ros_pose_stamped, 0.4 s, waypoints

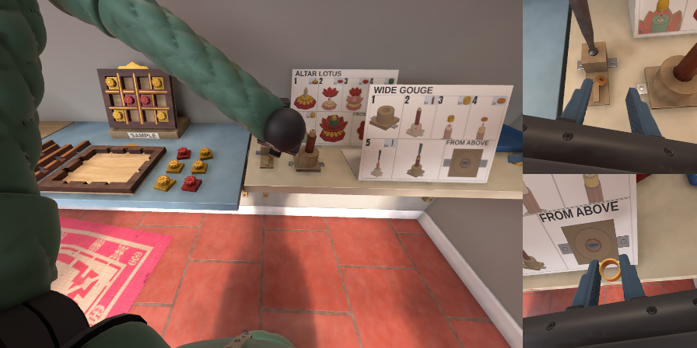R 637 -612 130, 70 17 -69, 24 -97 0, 25. L 623 47 109, 75 11 -65, -6 -97 -24, 44. Base. Camera 138 11 412, 74 13 -66, 18 -98 0
right_pose: {position: {x: 0.6370, y: -0.6122, z: 0.1305}, orientation: {x: -0.913, y: -0.111, z: -0.389, w: 0.045}}
right_gripper: {position: 0.0246}
left_pose: {position: {x: 0.6230, y: 0.0473, z: 0.1091}, orientation: {x: -0.905, y: 0.078, z: -0.408, w: 0.097}}
left_gripper: {position: 0.0442}
base: {forward: 0.0000, left: 0.0000, turn_left: 0.000}

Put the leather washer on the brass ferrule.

right_pose: {position: {x: 0.6217, y: -0.4872, z: 0.1532}, orientation: {x: -0.911, y: -0.137, z: -0.385, w: 0.061}}
right_gripper: {position: 0.0000}
left_pose: {position: {x: 0.6536, y: 0.0701, z: 0.0646}, orientation: {x: -0.934, y: 0.116, z: -0.324, w: 0.096}}
base: {forward: 0.0000, left: 0.0002, turn_left: 0.001}
